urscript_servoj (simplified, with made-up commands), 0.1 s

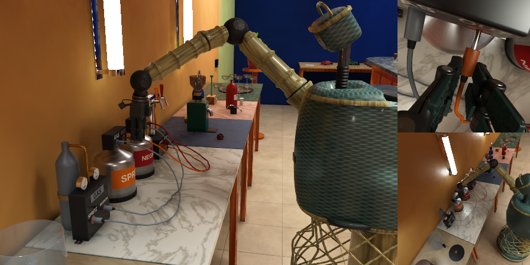R joints 136 13 35 87 -41 -59 45, 835 -63 258, 11 -1 -99, -9 -100 0, 16. Torso joints 595. Base. Camera 400 1463 722, 11 -95 -28, -99 -12 0
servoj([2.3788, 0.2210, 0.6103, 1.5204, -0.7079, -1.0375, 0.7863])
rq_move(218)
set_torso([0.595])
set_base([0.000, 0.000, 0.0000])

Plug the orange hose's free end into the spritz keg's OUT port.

servoj([2.3769, 0.2203, 0.6100, 1.5157, -0.7088, -1.0372, 0.7829])
rq_move(254)
